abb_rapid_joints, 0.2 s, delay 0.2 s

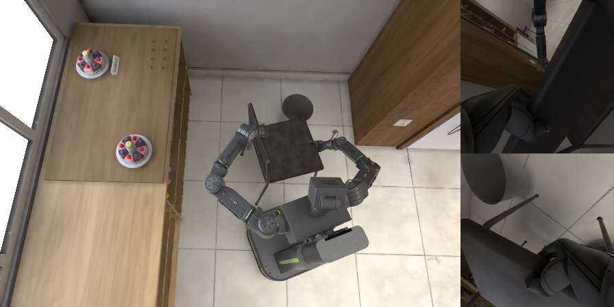R joints 22 53 -51 60 138 -47 72, 499 -324 492, 50 87 0, 1 0 -100, 28, tips 14 21 104, 17 62 106, 3 62 106, -11 62 102, -22 73 92. L joints 85 35 -76 94 100 -62 -50, 547 35 807, 30 -5 -95, 16 99 0, 14, tips 16 -24 104, 18 -51 106, 4 -50 105, -10 -48 102, -23 -47 92. Torso joints 489. Base. Camera -26 459 2434, 31 -14 -94, -35 -94 2
T_ROB_R: MoveAbsJ [22.0,53.4,-51.2,60.2,137.7,-47.0,72.2], vmax, fine, tool0;
T_ROB_R: g_MoveTo 28.4;
T_ROB_R: Set_thumb [14.3,21.3,104.1];
T_ROB_R: Set_index [17.2,62.4,106.0];
T_ROB_R: Set_middle [2.7,62.1,105.5];
T_ROB_R: Set_ring [-11.0,61.7,102.0];
T_ROB_R: Set_little [-22.5,72.9,92.3];
T_ROB_L: MoveAbsJ [84.6,35.4,-76.3,93.9,100.0,-62.4,-49.6], vmax, fine, tool0;
T_ROB_L: g_MoveTo 13.7;
T_ROB_L: Set_thumb [15.8,-23.9,104.4];
T_ROB_L: Set_index [18.3,-50.7,106.0];
T_ROB_L: Set_middle [3.6,-49.9,104.9];
T_ROB_L: Set_ring [-10.5,-48.5,102.2];
T_ROB_L: Set_little [-23.1,-46.5,91.6];
Set_torso [489.0];
Set_base [0.0,0.0,0.0];

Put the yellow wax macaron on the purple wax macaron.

T_ROB_R: MoveAbsJ [21.7,54.1,-51.1,61.3,138.0,-46.7,73.1], vmax, fine, tool0;
T_ROB_R: g_MoveTo 13.6;
T_ROB_R: Set_thumb [18.6,61.0,82.2];
T_ROB_R: Set_index [16.8,33.5,95.5];
T_ROB_R: Set_middle [3.6,45.8,100.1];
T_ROB_R: Set_ring [-10.2,55.1,100.8];
T_ROB_R: Set_little [-22.1,72.4,92.2];
T_ROB_L: MoveAbsJ [85.3,35.7,-76.2,95.1,99.7,-62.6,-48.2], vmax, fine, tool0;
T_ROB_L: g_MoveTo 0.1;
T_ROB_L: Set_thumb [19.0,-64.8,80.1];
T_ROB_L: Set_index [16.3,-26.0,93.5];
T_ROB_L: Set_middle [4.3,-39.8,99.2];
T_ROB_L: Set_ring [-9.8,-42.5,99.7];
T_ROB_L: Set_little [-22.7,-45.6,91.1];
Set_torso [490.3];
Set_base [76.6,52.4,1.6];
